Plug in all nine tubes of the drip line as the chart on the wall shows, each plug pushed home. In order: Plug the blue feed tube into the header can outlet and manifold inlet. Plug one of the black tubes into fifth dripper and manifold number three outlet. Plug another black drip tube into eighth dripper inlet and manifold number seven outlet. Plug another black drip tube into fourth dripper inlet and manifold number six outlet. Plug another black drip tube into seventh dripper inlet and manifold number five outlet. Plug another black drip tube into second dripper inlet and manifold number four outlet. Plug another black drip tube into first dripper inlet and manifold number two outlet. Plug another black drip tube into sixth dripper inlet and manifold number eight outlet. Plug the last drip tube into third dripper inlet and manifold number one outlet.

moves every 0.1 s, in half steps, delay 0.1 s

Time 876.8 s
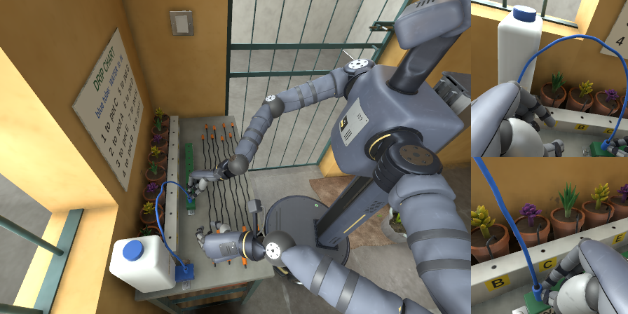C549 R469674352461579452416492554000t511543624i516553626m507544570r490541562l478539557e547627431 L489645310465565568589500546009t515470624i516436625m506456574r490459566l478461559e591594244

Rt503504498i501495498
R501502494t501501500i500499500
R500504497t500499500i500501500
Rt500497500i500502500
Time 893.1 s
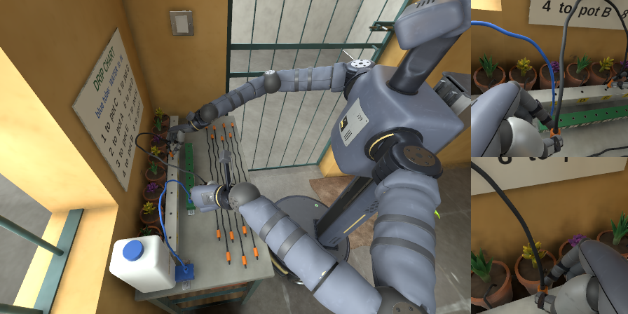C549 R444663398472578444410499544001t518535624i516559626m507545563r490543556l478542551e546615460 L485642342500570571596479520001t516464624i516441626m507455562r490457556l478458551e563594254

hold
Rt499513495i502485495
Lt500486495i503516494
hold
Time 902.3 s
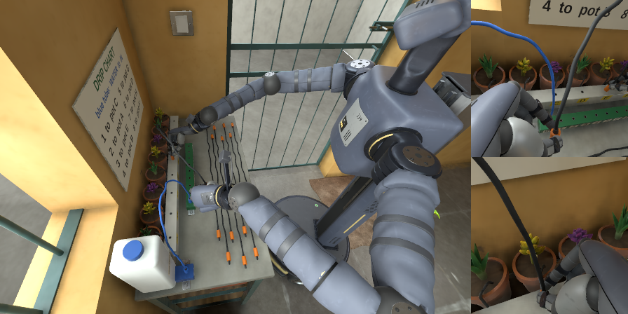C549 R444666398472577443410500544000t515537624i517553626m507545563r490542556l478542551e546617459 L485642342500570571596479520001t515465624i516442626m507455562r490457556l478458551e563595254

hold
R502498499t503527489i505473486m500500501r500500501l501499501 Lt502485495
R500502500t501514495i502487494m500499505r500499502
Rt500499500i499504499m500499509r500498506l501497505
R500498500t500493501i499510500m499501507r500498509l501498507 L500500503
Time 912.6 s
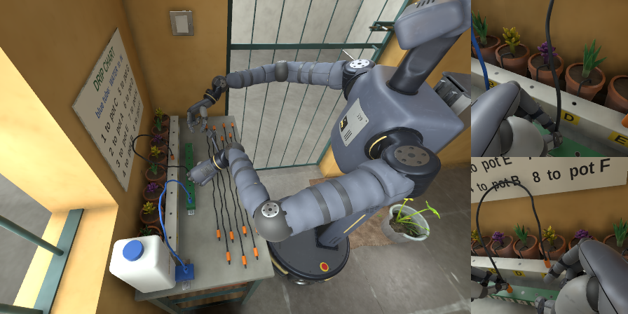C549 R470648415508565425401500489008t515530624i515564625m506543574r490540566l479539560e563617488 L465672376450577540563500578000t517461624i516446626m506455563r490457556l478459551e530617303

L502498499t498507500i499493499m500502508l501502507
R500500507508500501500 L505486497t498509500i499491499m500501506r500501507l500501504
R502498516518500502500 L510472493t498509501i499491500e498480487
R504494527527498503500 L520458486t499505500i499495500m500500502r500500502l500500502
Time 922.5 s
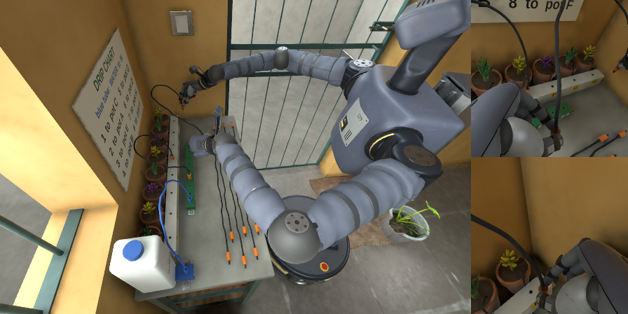C549 R445650462454581463439502579000t515536624i521558626m507545562r490543556l478541551e560602489 L479643395516567572598483494000t517463624i516441626m507455563r490457556l478458551e533595286

R453564492500502510500t506528487i499471485 L472508502t500487496i502514495
R468546493t510527487 L481506501
R479528495t512528487 L487502499
R490512497t512525489i504474488
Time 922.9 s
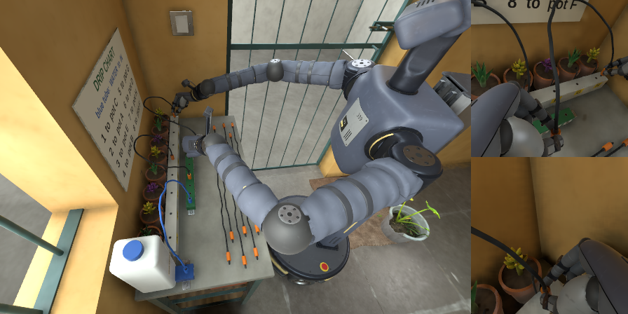C549 R436661461450578463441499580000t510537623i517558626m507545563r490543556l478541551e553610477 L474645396517567572598482494001t517464624i516441626m507455563r490457556l478458551e531596291

Rt510518494i502482493 L500500500
Rt506514495i502487495
Rt501514495
Rt498514495
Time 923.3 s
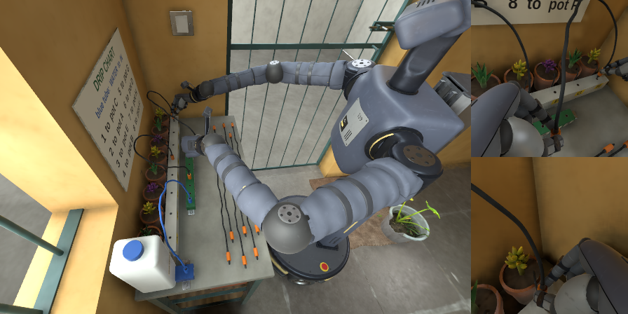C549 R435663460449578464441499580001t520536624i516559626m507545563r490543556l478541551e552611475 L473645396516567572598482494001t517464624i516441626m507455563r490457556l478458551e530597291

Rt498513496
hold
hold
hold
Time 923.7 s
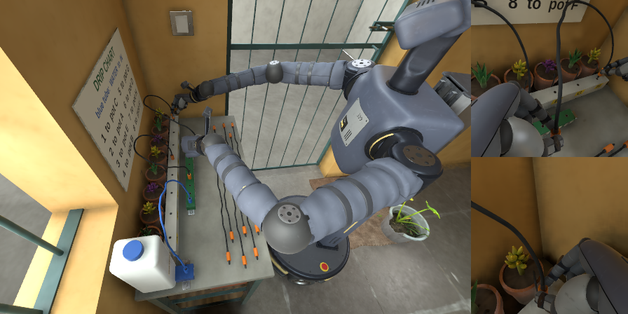C549 R435663460449578464441499580001t518536624i516559626m507545563r490543556l478541551e552611475 L473645396516567572598482494001t517464624i516441626m507455563r490457556l478458551e530597291

hold
hold
hold
Lt499486495
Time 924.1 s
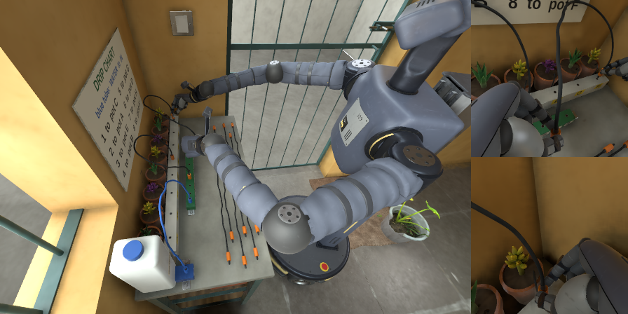C549 R435663460450578464441499580001t518536624i516559626m507545563r490543556l478541551e552611475 L473645396516567572598482494001t517464624i516441626m507455563r490457556l478458551e530597291

hold
Rt499514495
hold
hold
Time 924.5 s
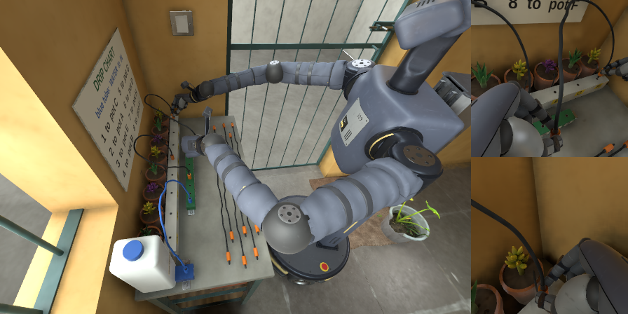C549 R435663460449578464441499580001t517536624i516559626m507545563r490543556l478541551e552611475 L473645396516567572598482494001t516464624i516441626m507455563r490457556l478458551e530597291

hold
hold
hold
R502506499506500508500
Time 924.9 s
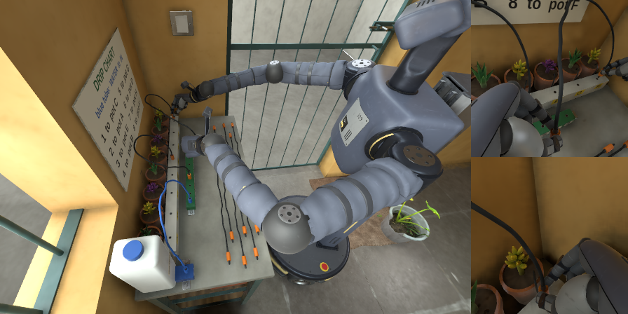C549 R435663460449578464441499580001t516536624i516559626m507545563r490543556l478541551e552611475 L473645396516567572598482494001t516464624i516441626m507455563r490457556l478458551e530597291

R505514497510500515500
R504514499507500510500t500515494i502484494
R500506503t500513495i502485495
R497504507
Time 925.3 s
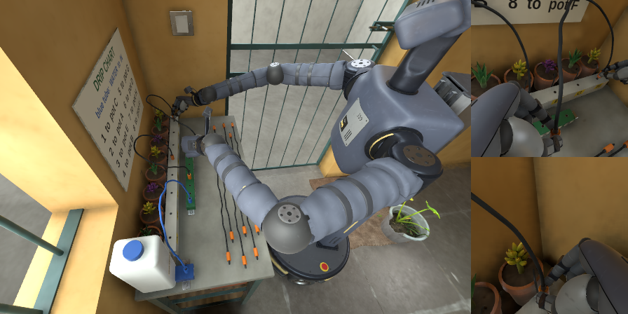C549 R435665460444576467441491580001t516536624i516559626m507545563r490543556l478541551e553614476 L473645396516567572598482494001t516464624i516441626m507455563r490457556l478458551e530597291

R496504505
R498506504
R500510500
R503520500e499502496
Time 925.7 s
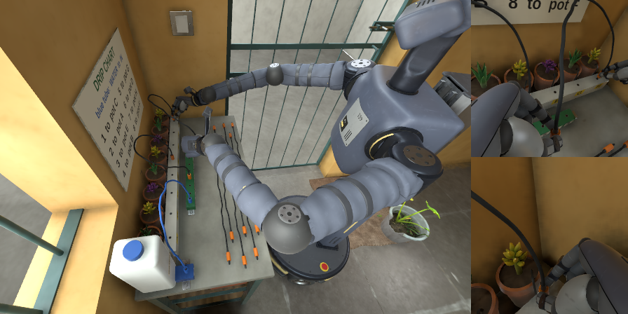C549 R434666461444576467441491580001t516536624i516559626m507545563r490543556l478541551e553614475 L473645396516567572598482494001t516464624i516441626m507455563r490457556l478458551e530597291

R503526500t500515495i503484494
R501524502t499517494i503481493
Rt499520492i504478491
R500516500t499523491i504475489
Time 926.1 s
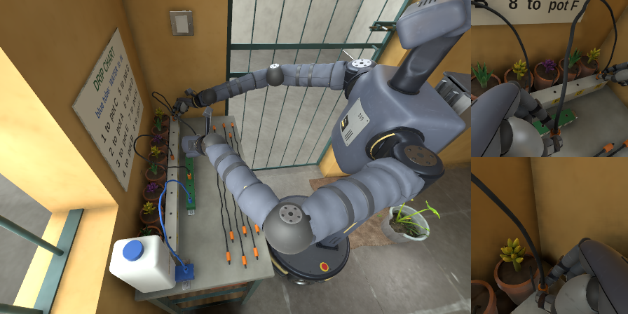C549 R435668461444576467441491580000t517537624i516559626m507545563r490543556l478541551e552615474 L473645395516567572598482494001t516464624i516441626m507455563r490457556l478458551e530597291

Rt499525489i505473487
Rt500528487i504470485
hold
L497502502
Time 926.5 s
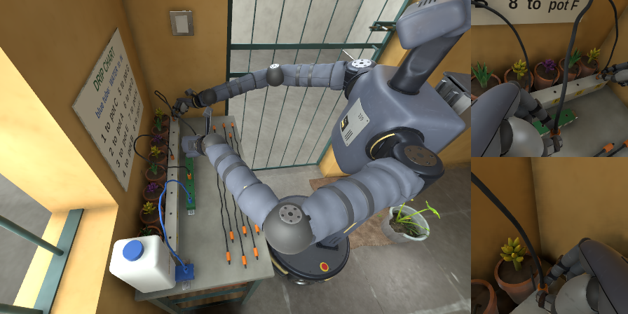C549 R435668461444576467441491580000t517537624i516559626m507545563r490543556l478541551e553615474 L473645395516567572598482494001t515464624i516441626m507455563r490457556l478458551e530597291

hold
hold
L496502501
hold
hold
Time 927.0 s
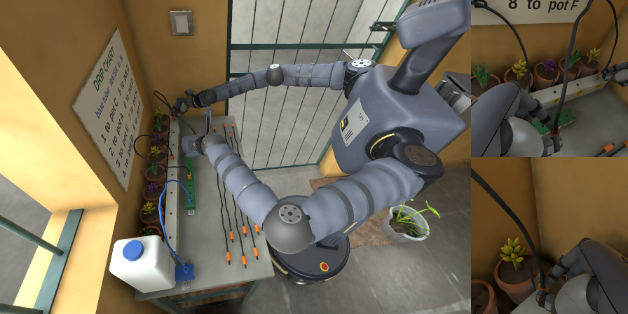C549 R435668461444576467441491580000t517538623i516559626m507545563r490543556l478541551e552615474 L473645396516567572598482494001t515464624i516441626m507455563r490457556l478458551e530597291

L498502501
R500512500t499514495i502484494
R500506500t499500500i500499500
R499502498t500498500i500501500
Rt500497500i500502500
R500498497t500498500i500503500
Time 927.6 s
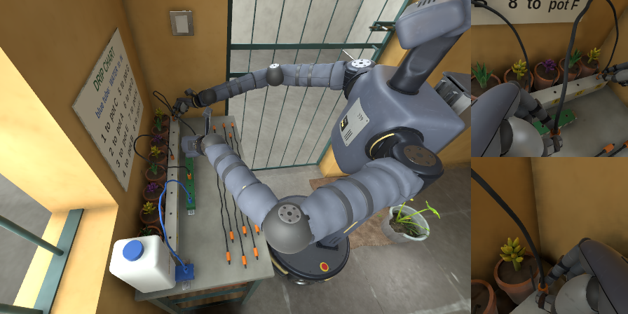C549 R435668461444576467441491580002t517536624i515561626m507545563r490543556l478541551e553615475 L473645396516567572598482494001t515464624i516441626m507455563r490457556l478458551e530597291

R502496499
R498488501496500498500t500499500
R496480501489500491500t500499500m500500502r500499502l500499501
R494480499488500489500t499498500i500499499m500499505r500498504l500499504
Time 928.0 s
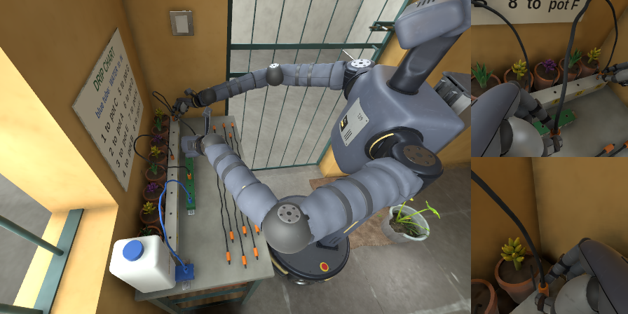C549 R435667461445576467441492580005t517534624i515564626m507545563r490543556l478541551e552614475 L473645396516567572598482494001t515464624i516441626m507455563r490457556l478458551e530597291

Rm500497506r500499503l500499503
R500498500499500498500t499498501m500499506r500499506l501499505
Rl501500503
Rt499499500m499501504r500499505l500501503
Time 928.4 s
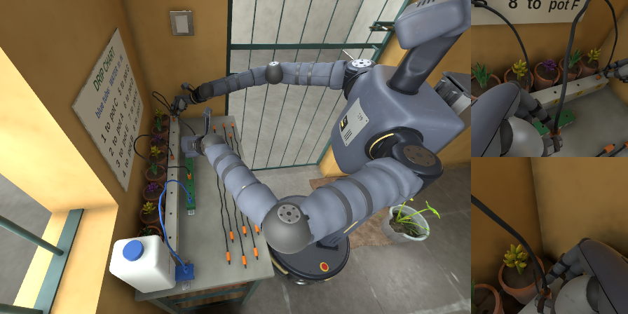C549 R434665460449577462441500580006t516532624i516563625m507542569r490541560l478540555e551612474 L473645396516567572598482494001t515464624i516441626m507455563r490457556l478458551e530597291

Rm499501503r500500502l500500502
Rm500500502r500500502 Lt499487495i503515494
Rm500500502 L503498500
hold
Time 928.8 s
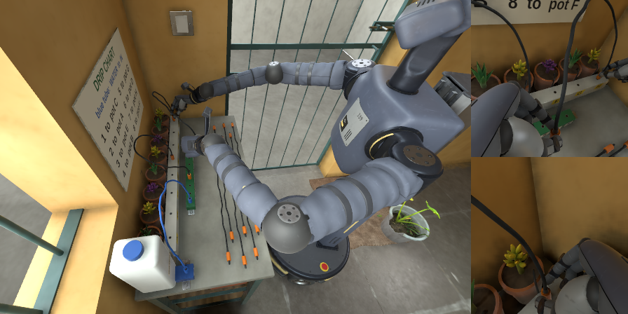C549 R434665460449577462441500580007t515531624i516563625m506544573r490540565l478540558e551612474 L473645396516567572598482494001t515464624i516441626m507455563r490457556l478458551e530597291

Rl501499501 L502498499
Lt502485495
hold
hold
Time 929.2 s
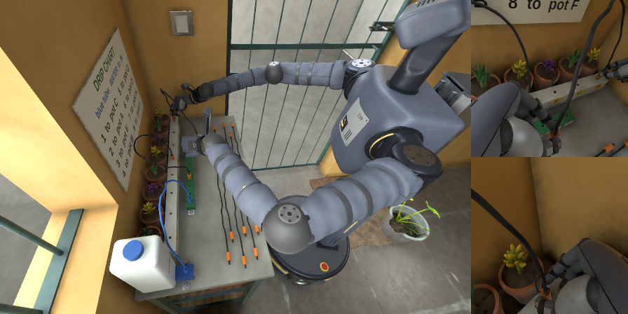C549 R434665461449577462441500580007t515531624i516563625m506543574r490540566l479539559e551612474 L473645396516567572598482494001t513465624i517442625m507455563r490457556l478458551e531597291

hold
Lt504485495i502513495
hold
hold
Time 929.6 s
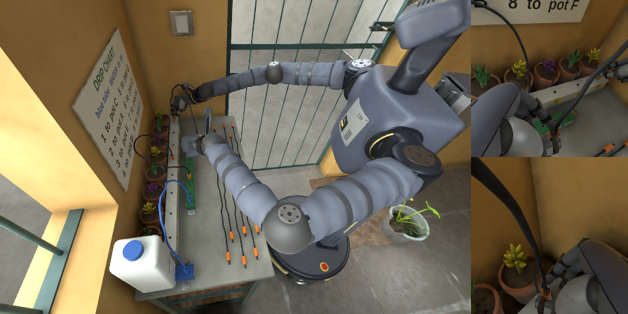C549 R434665461449577462441500580007t515531624i516563625m506543574r490540566l479539560e551612474 L473645396516567572598482494001t513465624i517442625m507455563r490457556l478458551e531597291

hold
R501500502t500504500i500496500
R500500503
R500500503t500504500i500496500
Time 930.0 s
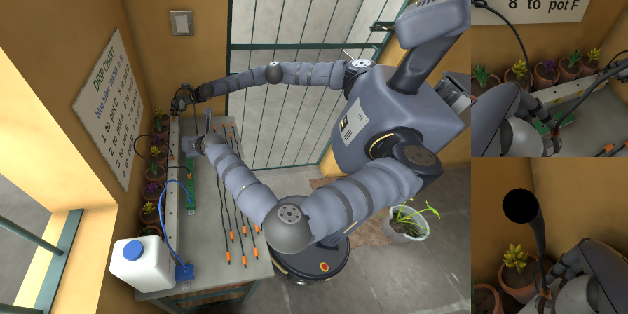C549 R434665461449577462441500580006t515531624i516562625m506543574r490540566l479539560e551612474 L473645396516567572598482494001t514465624i517442625m507455563r490457556l478458551e531597291

Rt500504500i501496500
Ri501496500
Rt499504500i500496500
R502502499t499504500i499500500
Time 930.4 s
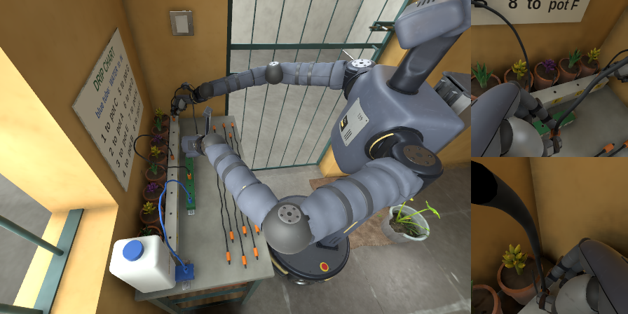C549 R434665461449577462441500580000t515536624i516557625m506543574r490540566l479539560e551612474 L473645396516567572598482494001t514465624i517442625m507455563r490457556l478458551e531597291

R502506499t500506498i501493498 Lt504485495i501513495
R503514500t502518493i504481492m500500497r500500497l500501498
R501522502t503527487i506471486l501500497
R501528502t503529486i504470484m500500497r500500497l501500497
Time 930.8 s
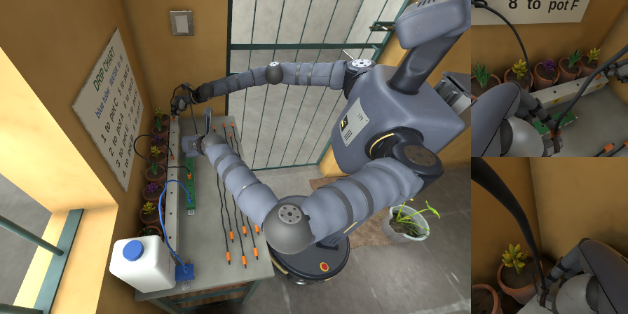C549 R434665461448577462441500580000t516539624i518556626m506543573r490540565l479539559e551612474 L473645396516567572598482494001t516465624i516442625m507455563r490457556l478458551e531597291

R501536502m500500497r500500497l501501498
R501544502m500500497r500500497l501500498
R503550500m500500497r500500497l500500498
R501544502m500500497r500500497l500500498
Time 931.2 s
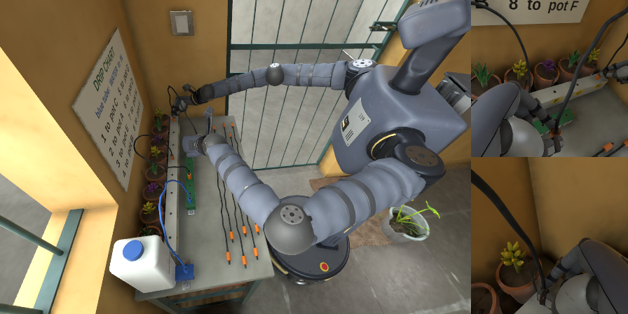C549 R434667461447576462440499580000t517539624i517555625m506544569r490540561l479540555e551614473 L474644395516567572598482494001t516465624i516442625m507455563r490457556l478458551e531597291

R502540503
R501524502i505471485m500500497r500501497l500501498
R500508500
R500498500
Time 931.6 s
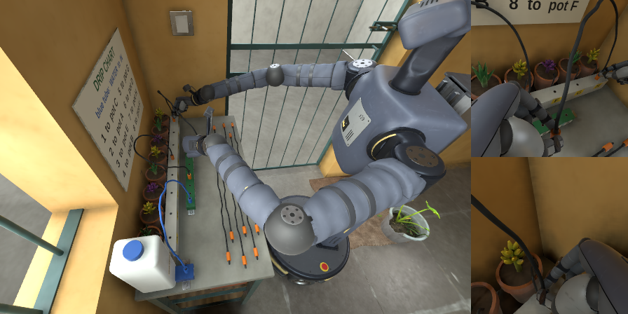C549 R434667461447576462440499580000t517539624i517555625m506544566r490540558l479540553e552614473 L474644395516567572598482494001t517465624i516442625m507455563r490457556l478458551e531597291

R500492500m500501498r500501499l500501499e498486504 L498500501
R500492500
R500492500
Rr500502499
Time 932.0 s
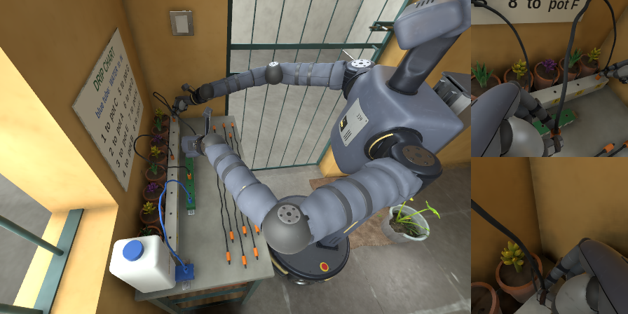C549 R434666461449577462441500580000t516539624i517555625m506545563r490541557l478541551e551612474 L473645396516567572598482494001t517465624i516442625m507455563r490457556l478458551e531597291

hold
hold
hold
R503492500
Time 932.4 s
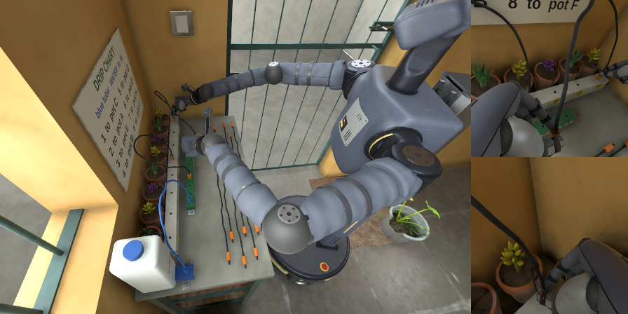C549 R434666461449577462441500580000t516539624i516555625m506545563r490543556l478542551e551612474 L473645396516567572598482494001t517465624i516442625m507455563r490457556l478458551e531597291

R503488500
R501488502 Lt501485495
hold
hold
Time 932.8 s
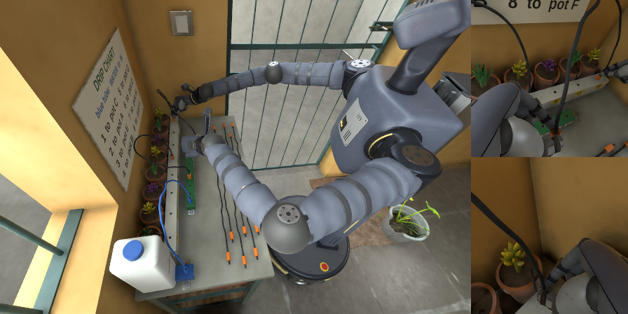C549 R434666461449577462441500580000t516539624i516555625m506545563r490543556l478542551e551612474 L473645396516567572598482494001t517465624i516442625m507455563r490457556l478458551e531597291

R502494499
R502496499t503522490i504478489m500500502r499499502l500500501
Rt501506497i501494497m500499505r500498506l501499504
R506492501t500493500i499507500m500499509r500498505l500499505
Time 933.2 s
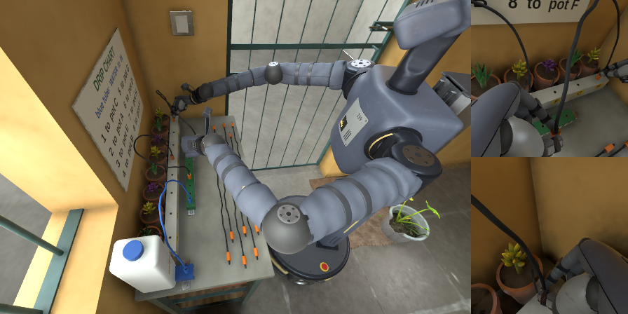C549 R434666461449577462441500580000t515539624i517555625m506545563r490543556l478542551e551612474 L473645396516567572598482494001t516465624i516441625m507455563r490457556l478458551e531597291

R522472504500498500500t501491501i499509500m500499505r500498507l500499503 L502500499500500497500
R542454507498496501500t501491501i499509500m500500502r500499505l500500502 L500500500501500492500
R559442510497490502500t500496500i499504500m500500502r500500504l500500502 L500500500503500483500
R567434512497484502500t500499500 L500500503502500479500
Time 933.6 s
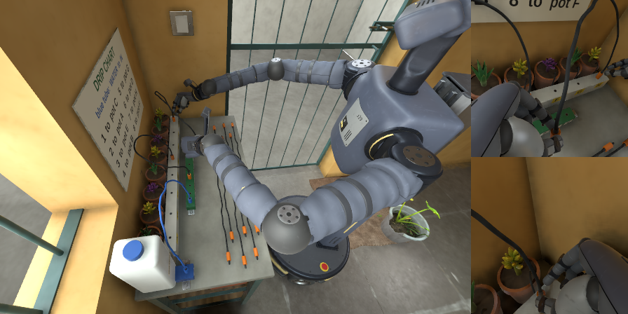C549 R438660462449577461440500580007t515531624i516563625m506544571r490540564l478540556e555610481 L473645395518566573598479494001t516465624i516441625m507455563r490457556l478458551e530597291

R570430512496482501500m500500502e563462578 L497500507502494482500e493492515
R570430509494480502500m500500502l501499502e564460570 L496500512498488484500
R563436507494482502500 L494498526491480491500
R558446506496484501500 L493498542487472499500t500485495
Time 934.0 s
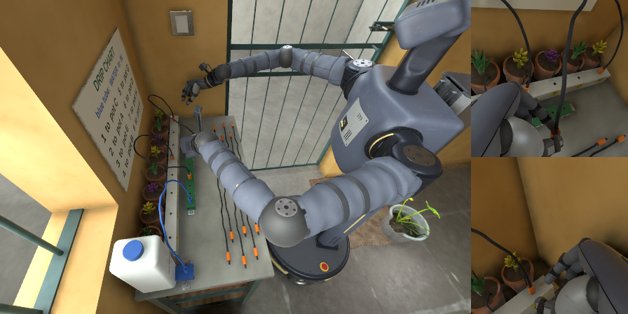C549 R453644464452574453430500572009t515530624i515564625m506543573r490540566l478540558e568602498 L473645397524563574594465498001t516465624i516441625m507455563r490457556l478458551e529596294

R551454503497486502500 L490500551485468503500t500484495i502515495
R549456500497486502500 L485504552485466503500t500486495i502514495
R549458497496486501500 L482510547485466503500t501484495i503516495
R549460493497486502500 L479518539485466503500t501486495i503515495e487492582
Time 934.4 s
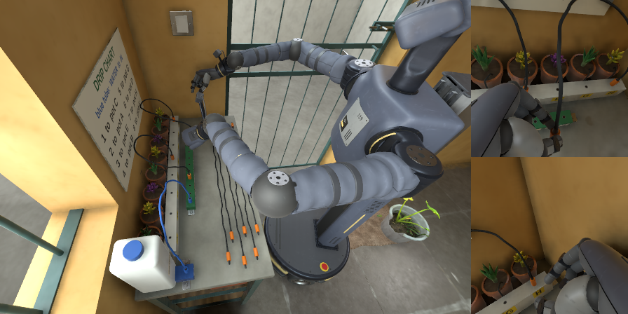C549 R465633464456572446423501564009t515530624i515564625m506543574r490540566l479539559e579598507 L470646407508570571591467523001t515464624i516441626m507455563r490457556l478458551e525590307

R547476484497486502500 L478528528486466505500t501485495i502516494e493498573
R544498479497488502500e530496515 L477534516485468506500e497506566
R527524479497488502500 L479540505484468509500t501486496i502515495e499512562
R509542479497488502500 L481542501486468512500t501485494i503516494
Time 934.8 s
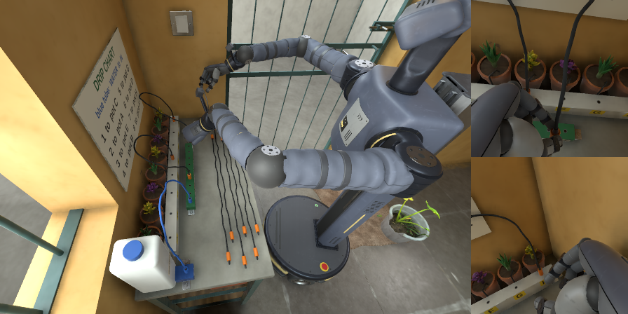C549 R475628461460570441417501556009t515530624i515564625m506543574r490540566l479539559e588596511 L464652413489578562584474548001t515464624i516441626m507455563r490457556l478458551e523590324

R499556481496488501500 L488546501486470515500t501486495i502514495
R493556483497488502500 L491544501487472516500
R491558487497488502500 L494542502488472518500t502485495i503516494e509550555
R491558487497488502500 L497540502489474520500t501486496i502515495e513562550
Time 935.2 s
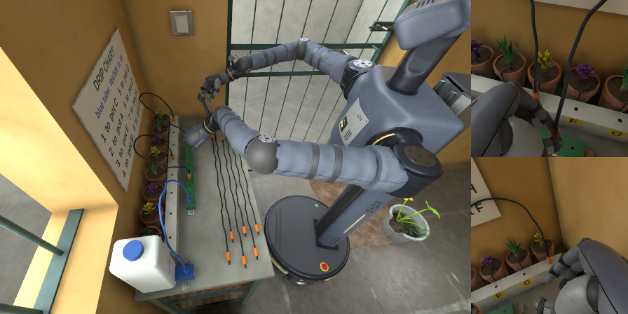C549 R476638457464567435413500549009t515530624i515564625m506543574r490540566l479539559e587600511 L460661413467581549572488568001t515464624i516441626m507455563r490457556l478458551e524595336

R492546489497488502500 L498532501493482517500t501485495i503516494e513550535
R494530492498490501500 L500520500496492512500t501486495i502514495e509530516
R498514497 L502510499
L502502499500500503500
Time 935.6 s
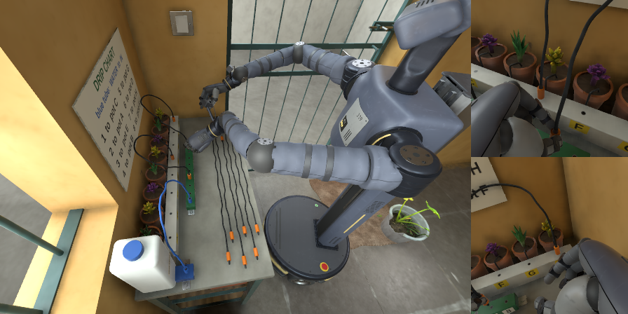C549 R474648454470566431409500541009t515530624i515564625m506543574r490540566l479539559e584603509 L459668413452579539563500578001t515464624i516441626m507455563r490457556l478458551e526606344

R502500499
hold
R500500500498500501500
hold
